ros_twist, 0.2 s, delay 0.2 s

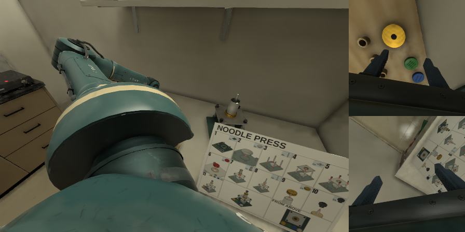R 407 -90 360, 0 0 -100, 0 100 0, 110. L 196 633 94, 7 5 -100, 98 20 8, 74. Base. Head 66 42. Camera 63 77 590, 30 69 -66, 92 -40 0

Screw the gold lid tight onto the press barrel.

right_twist: {linear: {x: 0.000, y: 0.000, z: 0.000}, angular: {x: 0.00, y: 0.00, z: 0.00}}
right_gripper: {position: 0.110}
left_twist: {linear: {x: -0.051, y: 0.023, z: -0.070}, angular: {x: -0.05, y: 0.07, z: 0.18}}
left_gripper: {position: 0.074}
cmd_vel: {linear: {x: 0.000, y: 0.000}, angular: {z: 0.00}}
head: {pan: 0.00, tilt: 0.00}
